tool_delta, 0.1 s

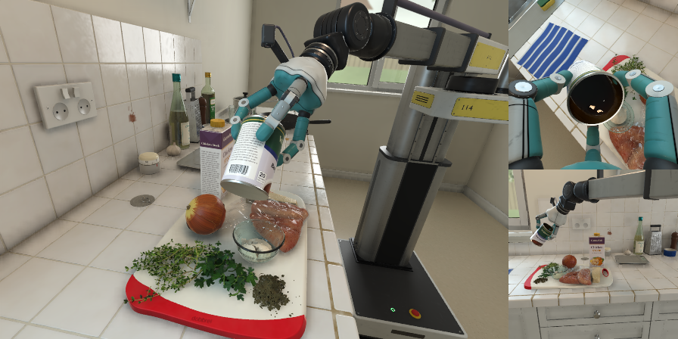R 14 107 348, -53 65 -54, -14 56 82, 61, tips 0 -38 146, 32 19 146, -35 19 146. Camera 1282, 3 40 92, 100 -7 0

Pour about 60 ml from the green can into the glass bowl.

R494506508500500500485t499517495i483490494m522487493
